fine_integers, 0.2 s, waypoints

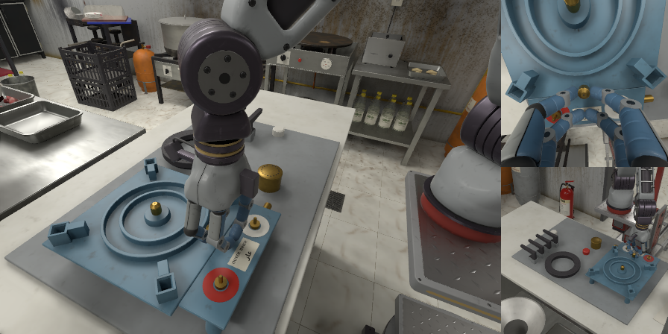R 691 326 91, 1 0 -100, -9 -100 0, 14, tips 19 -16 147, 18 15 147, -18 7 144, -18 -7 144. Base. Camera 553 557 417, 31 -74 -59, -91 -41 4
69138,32596,9094,-31359,1416,-88,1436,1881,-1566,14670,1842,1470,14665,-1842,720,14374,-1842,-709,14363,0,0,0

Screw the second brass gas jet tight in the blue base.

69383,31678,9089,-30644,-6734,-54,1476,1881,-1604,14617,1842,1526,14661,-1842,813,14370,-1842,-802,14359,17,-1,0
